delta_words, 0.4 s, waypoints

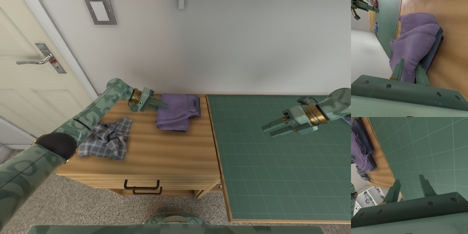R 372 437 275, -57 82 7, 81 58 -8, 50. L -62 467 426, 84 55 0, -55 84 1, 30. Base. Head 0 52. Camera 1325, 0 78 62, 100 0 0

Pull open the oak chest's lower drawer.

R right 0 L left 53 up 12 near 2 tipleft 4 open 1 B500500500 E500500
